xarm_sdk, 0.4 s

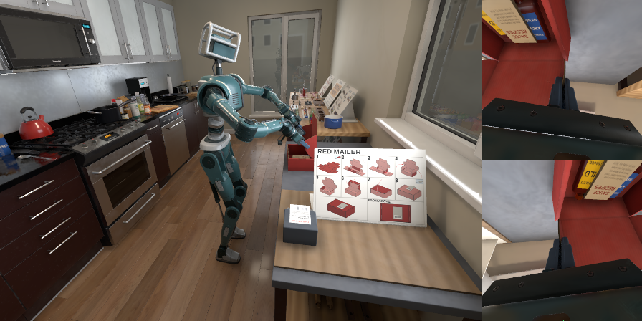R 542 -137 164, 69 23 -68, -33 94 -2, 2. L 545 127 160, 66 -26 -70, 38 92 2, 2. Base. Camera 415 -1383 648, -19 89 -42, 98 18 -6
right.set_servo_cartesian([542.3, -136.8, 164.3, -178.6, 46.8, -159.9])
right.set_gripper_position(19)
left.set_servo_cartesian([545.2, 126.8, 160.3, 178.5, 45.4, 156.6])
left.set_gripper_position(18)
base.move(0.0, 0.0, 0.0)

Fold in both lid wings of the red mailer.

right.set_servo_cartesian([522.8, -111.5, 147.9, -181.9, 58.3, -186.0])
right.set_gripper_position(26)
left.set_servo_cartesian([525.6, 102.3, 148.0, 181.7, 57.7, 182.5])
left.set_gripper_position(23)
base.move(-0.1, -0.2, 0.0)
